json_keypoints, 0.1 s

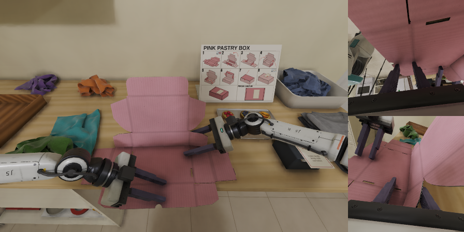R 493 -47 23, 0 87 -49, 99 7 12, 62. L 321 42 19, 0 -75 -66, 100 -1 1, 39. Base. Camera 152 0 505, 73 1 -69, 1 -100 0
{"right": {"points": [492.9, -151.7, 82.3, 452.3, -50.0, 18.5, 533.0, -44.4, 28.3]}, "left": {"points": [321.0, 132.8, 98.1, 351.0, 42.2, 19.6, 292.0, 42.6, 18.8]}, "base": [0.0, 0.0, 0.000]}

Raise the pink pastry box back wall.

{"right": {"points": [481.7, -149.3, 77.8, 439.7, -48.8, 13.1, 520.2, -41.8, 22.9]}, "left": {"points": [321.0, 133.4, 91.7, 349.8, 44.3, 11.2, 290.8, 44.7, 11.2]}, "base": [-0.2, 0.0, 0.000]}
